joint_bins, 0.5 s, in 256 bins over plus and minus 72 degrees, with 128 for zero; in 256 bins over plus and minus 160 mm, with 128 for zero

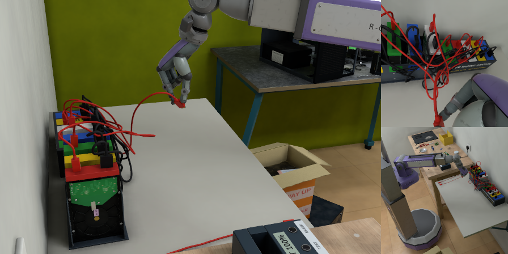R joints 50 95 75 4 -76 15, 469 -432 229, -2 37 -93, 46 -82 -34, 0, tips 15 40 122, 16 64 122, 7 33 70, -8 29 64, -17 31 57. Torso joints 705. Base. Camera 992 348 604, -52 -74 -43, -82 57 2

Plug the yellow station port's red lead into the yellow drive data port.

130 128 132 172 135 86 0 128 128 128 128 128 128 128 128 128 128 128 128 128 128 128 128 128 128 128
